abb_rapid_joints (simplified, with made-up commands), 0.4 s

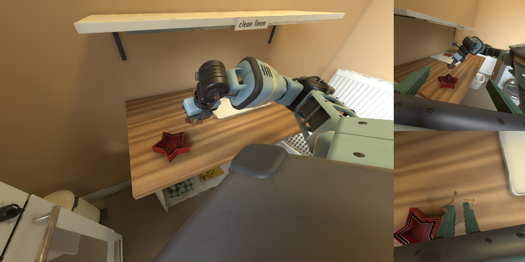R joints 100 70 -59 132 -116 95 73, 478 -342 71, 46 -14 -88, -30 -95 -1, 17. L joints 120 65 -80 126 -18 29 -71, 425 81 245, 4 -100 -7, -100 -4 -7, 110. Torso joints 348. Camera 191 -59 392, 50 -51 -70, -72 -70 0
T_ROB_R: MoveAbsJ [100.0,70.4,-58.8,131.8,-115.6,94.9,73.2], v10, fine, tool0;
T_ROB_R: g_MoveTo 17.0;
T_ROB_L: MoveAbsJ [119.5,64.8,-80.2,125.6,-17.7,28.8,-71.2], v10, fine, tool0;
T_ROB_L: g_MoveTo 110.0;
Set_torso [347.7];

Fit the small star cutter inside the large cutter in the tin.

T_ROB_R: MoveAbsJ [102.8,55.3,-62.4,133.8,-117.9,102.3,80.9], v300, fine, tool0;
T_ROB_R: g_MoveTo 20.0;
T_ROB_L: MoveAbsJ [119.4,64.8,-80.2,125.6,-17.7,28.8,-71.3], v10, fine, tool0;
